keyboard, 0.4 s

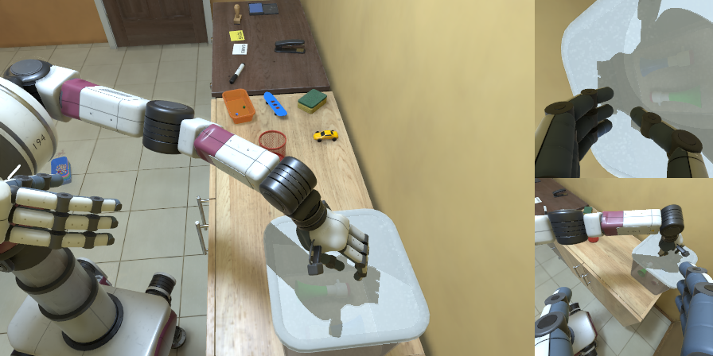R -258 386 313, 59 60 54, 76 -18 -63, 126, tips 0 -75 145, 23 74 147, 0 74 147, -23 74 147. L 150 652 365, 51 85 -14, -82 53 22, 20, tips 0 17 142, 23 -21 147, 0 -21 146, -23 -21 147. Camera 903, -1 74 67, 100 1 0

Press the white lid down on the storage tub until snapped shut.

L> a4 f17 w1 z10 thumb 0 6 2
